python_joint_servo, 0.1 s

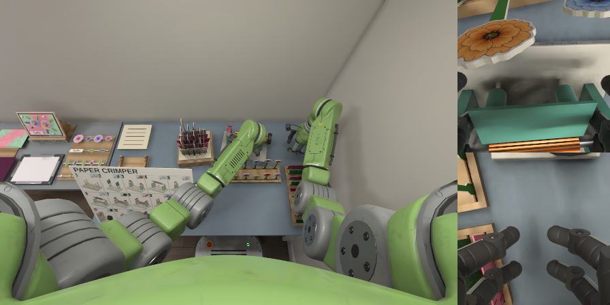R joints 17 15 13 77 140 133 126, 526 -294 103, 3 15 -99, 99 -16 0, 24, tips 18 -20 147, 18 20 146, -18 20 146, -18 -20 146. L joints -36 11 26 56 139 96 87, 534 -72 70, 30 4 -95, 18 98 9, 121, tips 19 69 146, 18 -69 146, -18 -56 146, -18 61 147. Torso joints 802. Base. Head 0 62. Camera 98 -1 850, 47 0 -88, 0 -100 0
right.servo_j([0.296, 0.256, 0.223, 1.339, 2.448, 2.313, 2.192])
right.gripper.move(0.024)
right.move_thumb(0.018, -0.020, 0.147)
right.move_index(0.018, 0.020, 0.146)
right.move_middle(-0.018, 0.020, 0.146)
right.move_ring(-0.018, -0.020, 0.146)
left.servo_j([-0.635, 0.187, 0.460, 0.976, 2.424, 1.674, 1.520])
left.gripper.move(0.121)
left.move_thumb(0.019, 0.069, 0.146)
left.move_index(0.018, -0.069, 0.146)
left.move_middle(-0.018, -0.056, 0.146)
left.move_ring(-0.018, 0.061, 0.147)
torso.move(0.802)
base.move(0.000, 0.000, 0.000)
head.move(0.000, 1.081)

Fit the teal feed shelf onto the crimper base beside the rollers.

right.move_thumb(0.019, -0.020, 0.147)
right.move_middle(-0.018, 0.020, 0.147)
right.move_ring(-0.018, -0.020, 0.147)
left.servo_j([-0.639, 0.192, 0.453, 0.969, 2.422, 1.668, 1.528])
left.move_middle(-0.018, -0.043, 0.147)
left.move_ring(-0.018, 0.044, 0.149)
